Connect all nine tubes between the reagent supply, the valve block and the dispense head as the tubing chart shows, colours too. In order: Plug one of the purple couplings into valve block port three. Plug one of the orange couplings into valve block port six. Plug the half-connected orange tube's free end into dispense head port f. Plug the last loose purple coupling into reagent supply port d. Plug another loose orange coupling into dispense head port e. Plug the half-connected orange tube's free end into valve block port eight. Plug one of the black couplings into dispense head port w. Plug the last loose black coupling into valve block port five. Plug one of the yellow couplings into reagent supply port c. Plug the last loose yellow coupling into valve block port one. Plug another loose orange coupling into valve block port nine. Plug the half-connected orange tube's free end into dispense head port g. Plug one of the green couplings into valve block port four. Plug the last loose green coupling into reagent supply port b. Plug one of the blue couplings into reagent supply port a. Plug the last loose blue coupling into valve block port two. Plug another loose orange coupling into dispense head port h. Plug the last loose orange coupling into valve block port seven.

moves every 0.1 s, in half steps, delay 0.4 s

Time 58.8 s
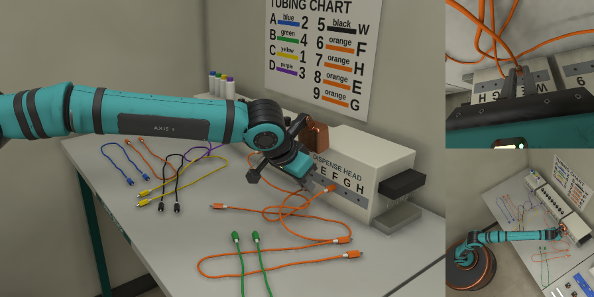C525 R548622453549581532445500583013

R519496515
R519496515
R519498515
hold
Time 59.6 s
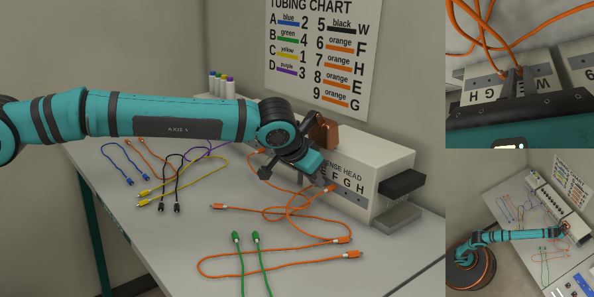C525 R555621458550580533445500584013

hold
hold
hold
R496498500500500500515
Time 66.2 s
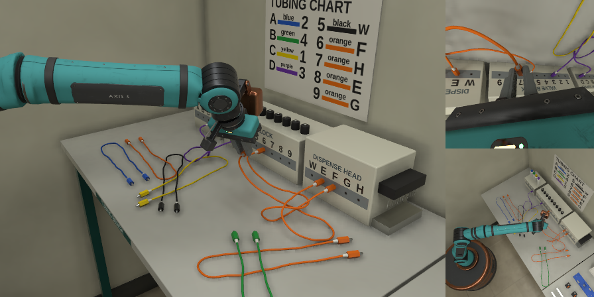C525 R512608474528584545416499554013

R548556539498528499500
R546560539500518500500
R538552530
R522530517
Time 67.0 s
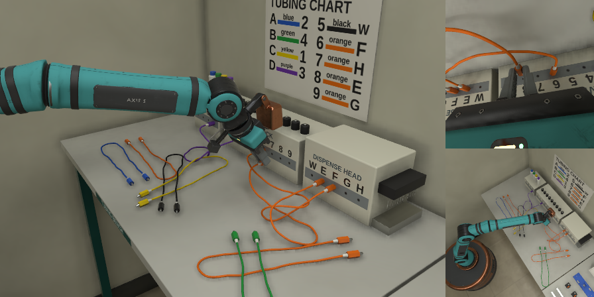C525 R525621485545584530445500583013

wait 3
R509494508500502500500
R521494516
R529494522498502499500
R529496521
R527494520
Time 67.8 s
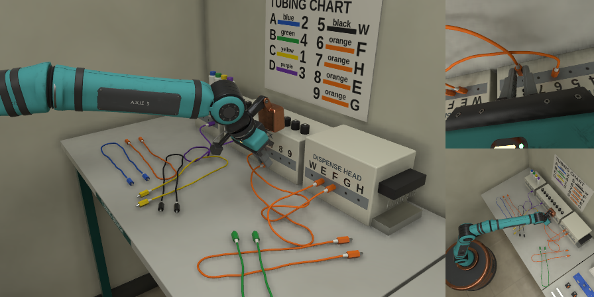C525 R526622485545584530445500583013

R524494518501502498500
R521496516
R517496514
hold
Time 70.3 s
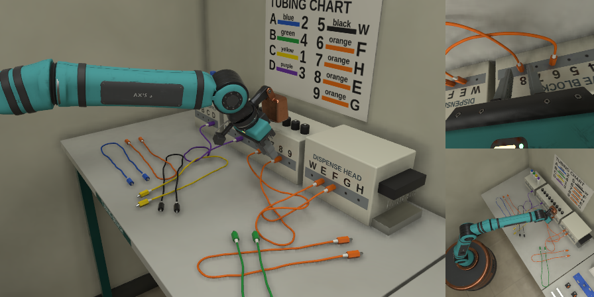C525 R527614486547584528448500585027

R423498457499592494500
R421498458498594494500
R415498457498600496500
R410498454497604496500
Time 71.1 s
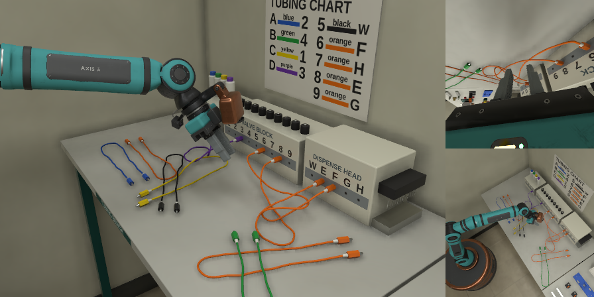C525 R500609471553582478540499592027

R404526456494594498500
R408552460496572500500
R424564468497546503500
R444560477497524503500
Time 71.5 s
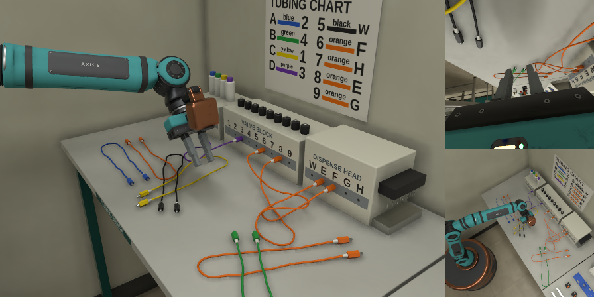C525 R486610464535580452581499558027

R466542486
hold
hold
hold
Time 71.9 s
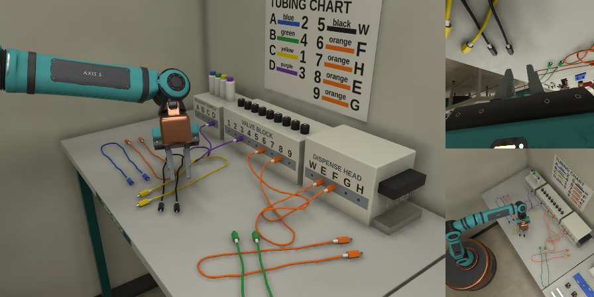C525 R470618456510579439599499515027

hold
R499520492502500500500
R502542484506500501500
R503560480
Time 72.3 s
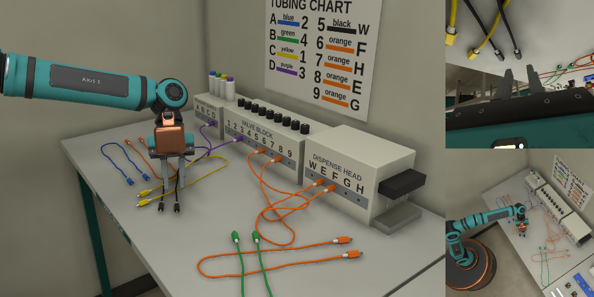C525 R468622455508579439599500512027

R502558484
R499540492502502500500
R498518498502502500473
hold
hold
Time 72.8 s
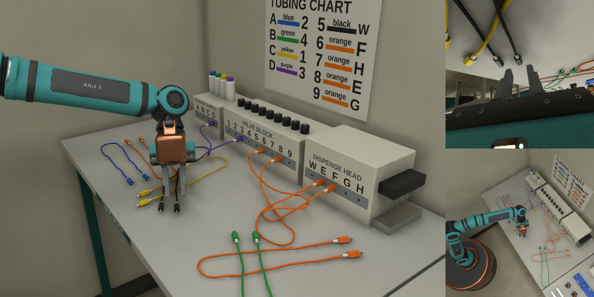C525 R468627454507580440599500512027

hold
R496494500
R496478500
R498454500500498498500
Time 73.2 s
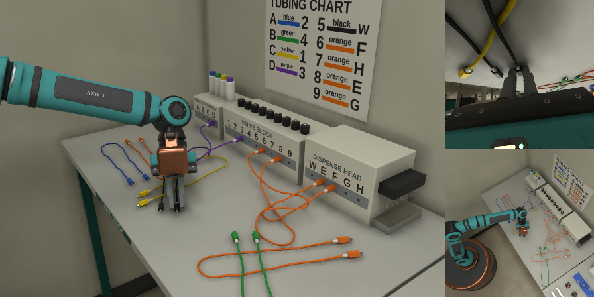C525 R469633452507581441599500511014

R500422500500496498500
R508400501500490500500
R528396501498470500500
R552406501498446500500
R577424502496422497500
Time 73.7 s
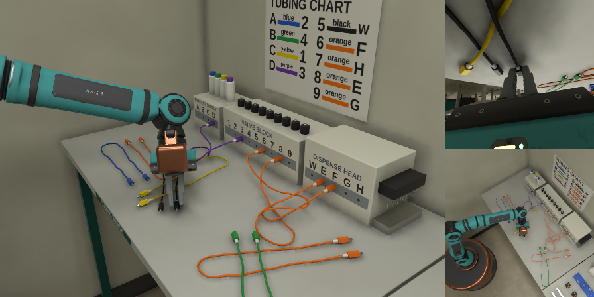C525 R468631452507581441599500512013

R593442502497406497500
R604458503498396495500
R607472506498392495500
R606482507499392494500
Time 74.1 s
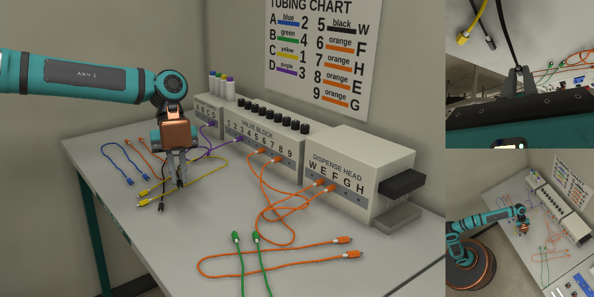C525 R473615452515581443597500526013

R602486507500396494500
R597492507500404493500
R589494506501412493500
R585498504502416493500
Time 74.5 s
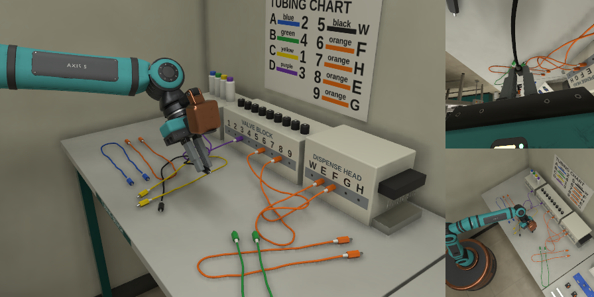C525 R489608453543580459568501573013

R586500504501420496500
R588504504502422496500
R584506504502432496500
R574510504503444496500
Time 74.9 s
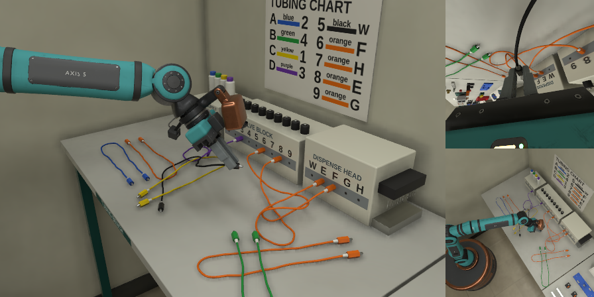C525 R506607454560579488518501598013

R564514503503456497500
R560518504501464496500
R564534512501470498500
R574550521501474498500
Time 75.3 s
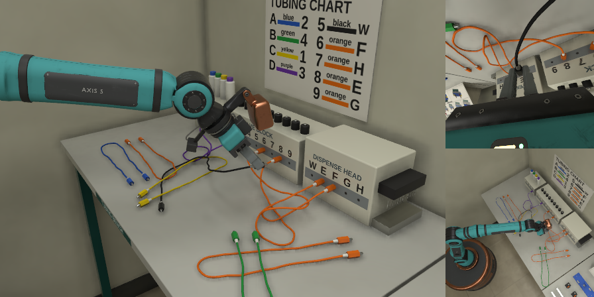C525 R520607455560578516474500597013

R570560526501480498500
R555554525
R532536517
hold
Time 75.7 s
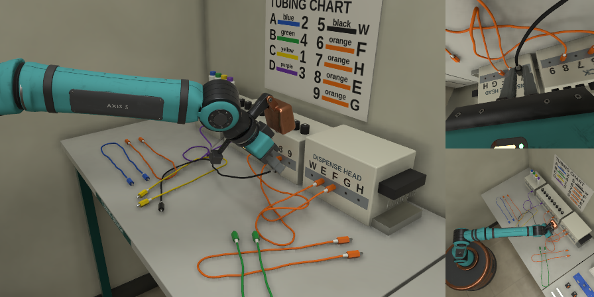C525 R532611456556577530453500588013

R503504502500500500500
hold
hold
hold
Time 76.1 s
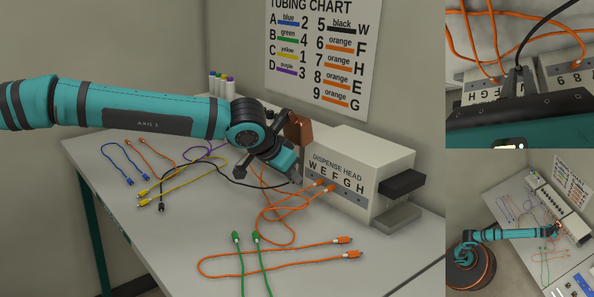C525 R542620460553577535445500584013

R497496501
hold
hold
R504496505498498503500
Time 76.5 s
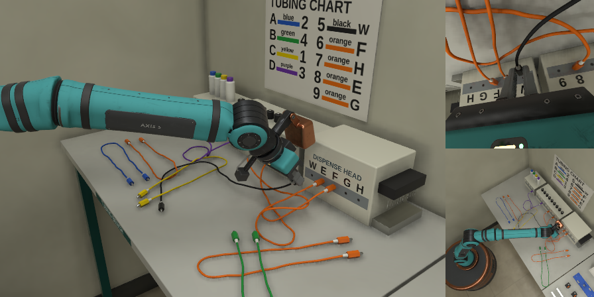C525 R543621460553577535445500584013

R509496511496498507500
R518498517494498508500
R521496519
R520498516498500503500
R520496516
R519494515
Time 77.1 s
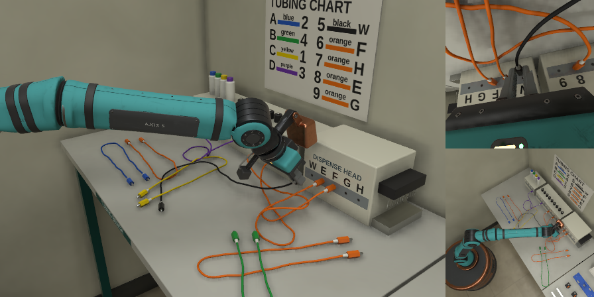C525 R544621461551579534444500583013

R520496516
R519496515
R517498514
R514498512
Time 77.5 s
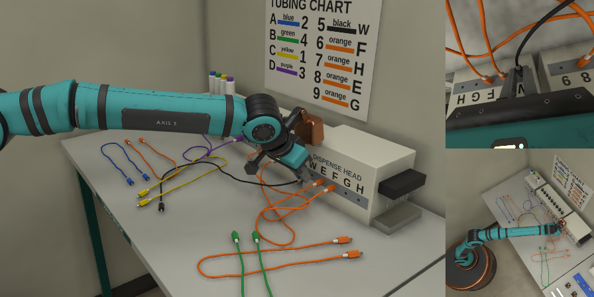C525 R548621464549580533444500583013

hold
R501498503
R494498498
hold
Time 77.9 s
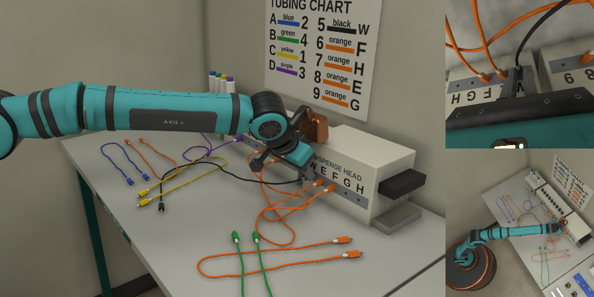C525 R550621466549581533444500583013

hold
R494496498
hold
hold
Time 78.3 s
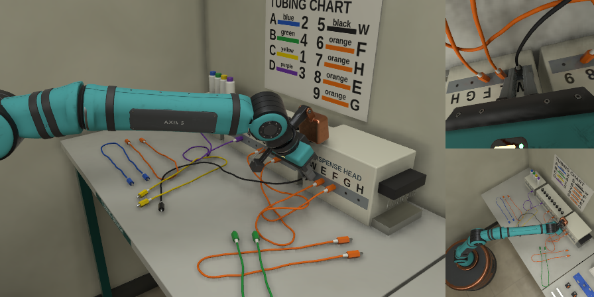C525 R550621466550580533445500583013

R496496499502500501514
hold
R496496499
hold
R491490496
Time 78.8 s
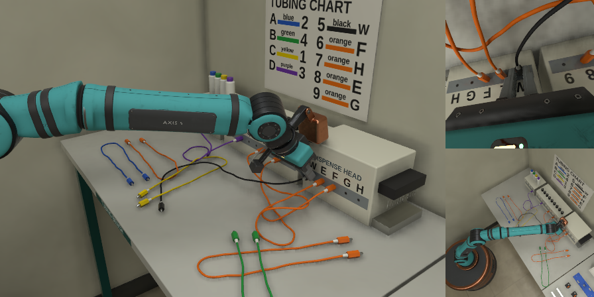C525 R550621466550580533445500583014

R481476489
R461456479
R441434470498504499500
R417426473497514501500
R393426487499530502500
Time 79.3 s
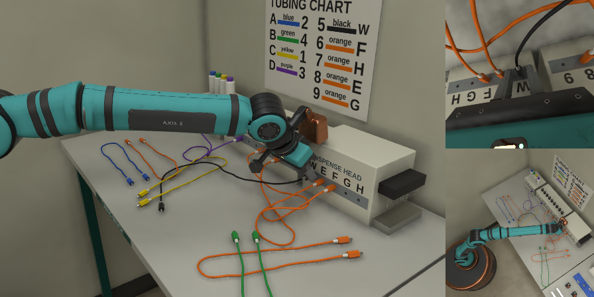C525 R550621466549580534445499583027

R375436506498548503500
R364446521498560503500
R357452529497568505500
R356458532498572506500
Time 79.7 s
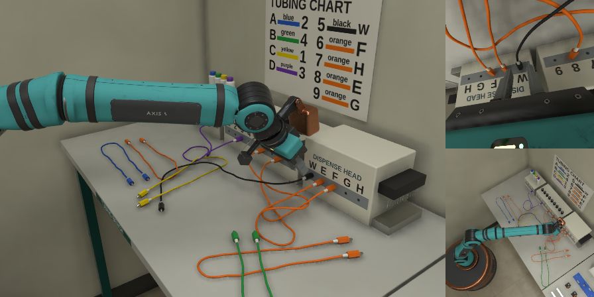C525 R542613461550580532447500585027

R355458534498572506500
R355458535499572506500
R354456535500572506500
R354456534500574506500
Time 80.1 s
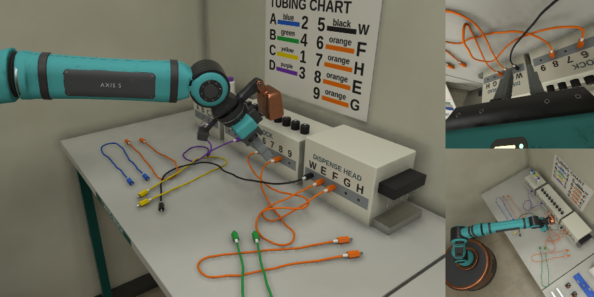C525 R524605463555581518470500595027

R357458533499568506500
R362460533499556504500
R378466529500540504500
R403472524
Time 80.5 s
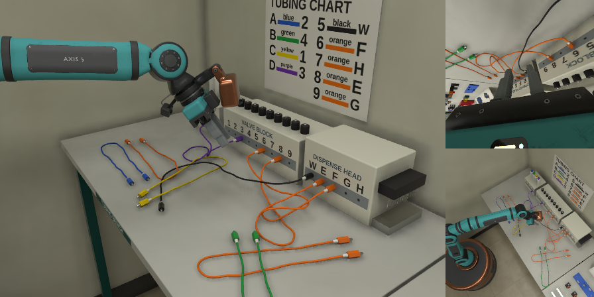C525 R497597469555583492516499599027

R436482517499510503500
R466490509
hold
hold
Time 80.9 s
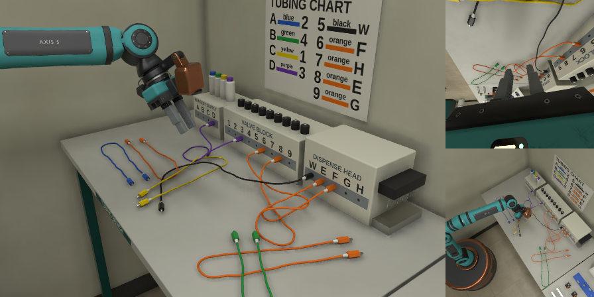C525 R474591475547584475548499588027

hold
R494508490499514498500
R489520478498530497500
R482540460497556495500
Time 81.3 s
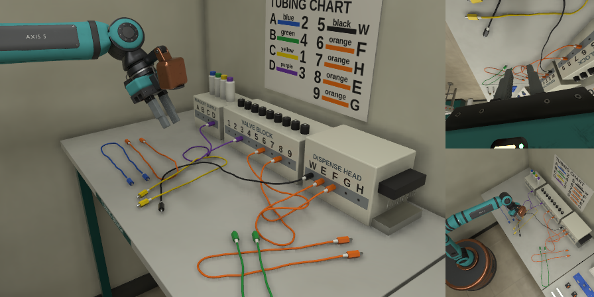C525 R466589477545585472552500585027

R474558442494576495500
R468572430491594495500
R466584426489598495500
R469600433488586496500
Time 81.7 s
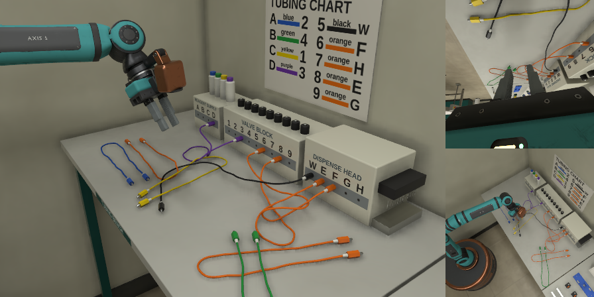C525 R466590476544584469557500582027

R474612441490566497500
R481604459494540500500
R487584474
R490550488
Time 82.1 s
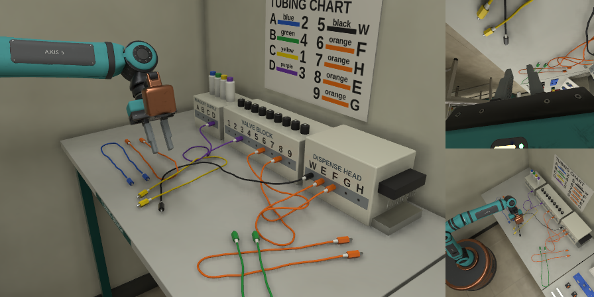C525 R461604464524581447592500540027

R495522495500502500500
hold
hold
hold
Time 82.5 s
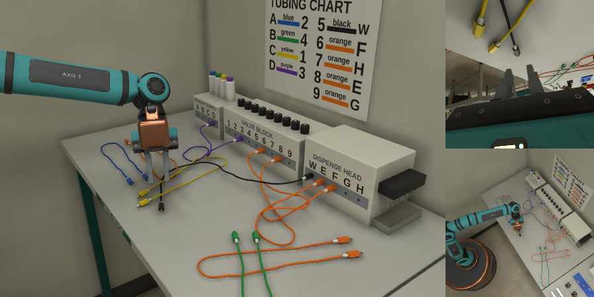C525 R458620457511579440598500518027

R499510496
R500522490
R501540484500502500500
R499548482
R499548484
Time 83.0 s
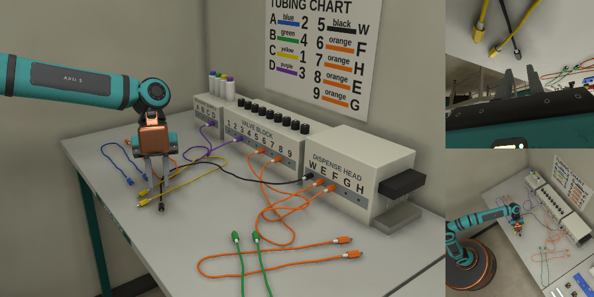C525 R458622457511579440598500518027

R500538490
R499522496
R498510500498500500473
hold
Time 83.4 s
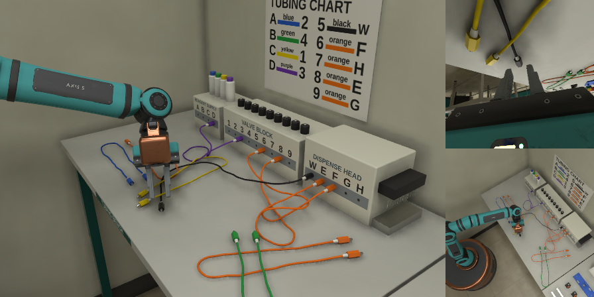C525 R459629454510579440599500517027

hold
hold
R498494500
R500480502
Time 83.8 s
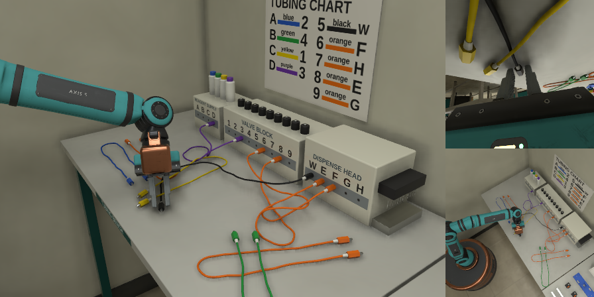C525 R459633453510579439599500517014

R506464503502494498500
R525460510500480498500
R546468518500464500500
R570480529500446500500
R588486536500434500500
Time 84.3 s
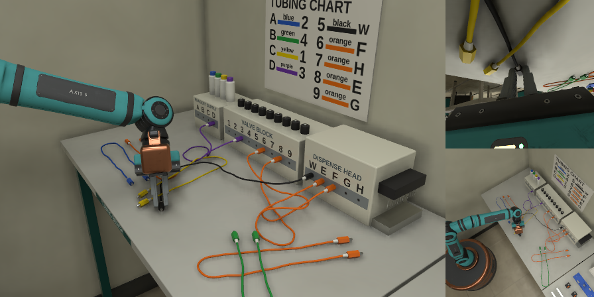C525 R459633454510579439599501517013

R596484540501426498500
R596482545501422498500
R589474554501420498500
R581466562501418498500
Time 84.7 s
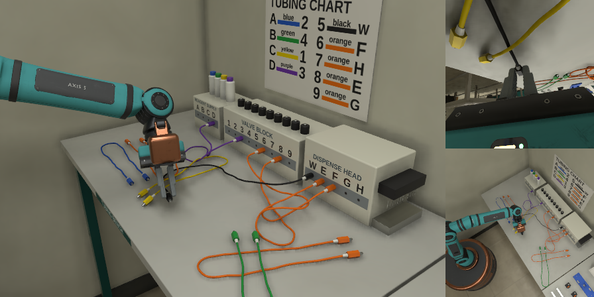C525 R465628456520579442594501533013

R569458570503418497500
R561450575502418496500
R553446580502418496500
R549448583501418497500
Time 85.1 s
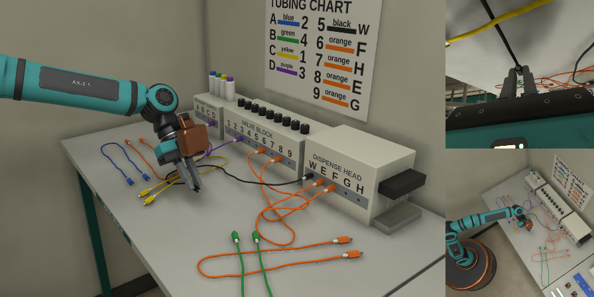C525 R480626462539579453576501565013

R545456588501414497500
R540464592502412498500
R537476595502410498500
R534488595502412498500
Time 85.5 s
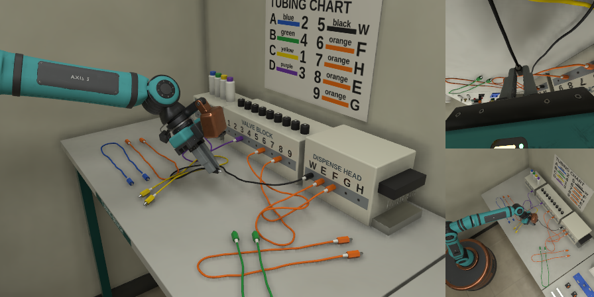C525 R493619476557579479532501595013

R540510590504422499500
R546532583504438499500
R548546566503460499500
R541546547
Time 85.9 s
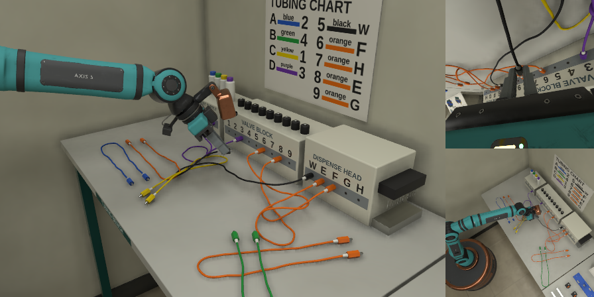C525 R500613491560579509484501599013

R526532527
hold
R502504504
R499500502
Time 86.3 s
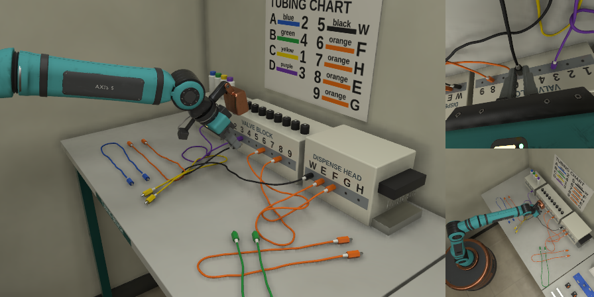C525 R508617504552579531448501585013

hold
hold
R506496506499498502500
R512496510498498506500
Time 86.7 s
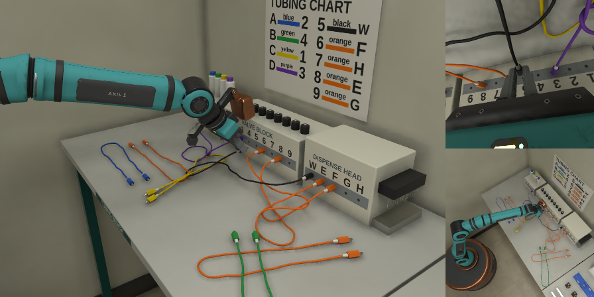C525 R511621508552579533445501584013

R519496515
R522496517
R521496516499500502500
R521496516
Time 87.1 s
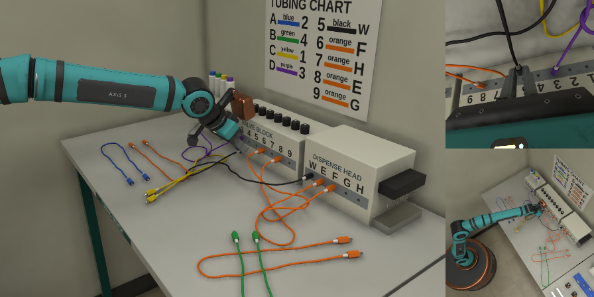C525 R511622508552579533445500584013

R519496515
R521494516
R519496515
R517498514
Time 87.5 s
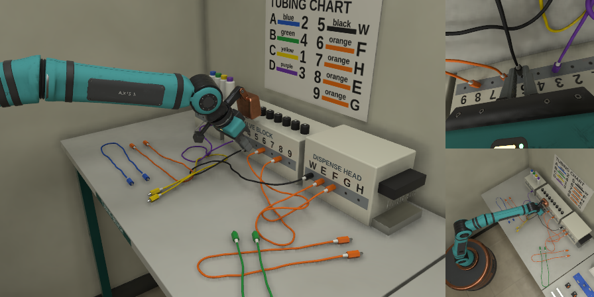C525 R515621511549581533445500583013

R514498512
hold
R501498503
R496498499
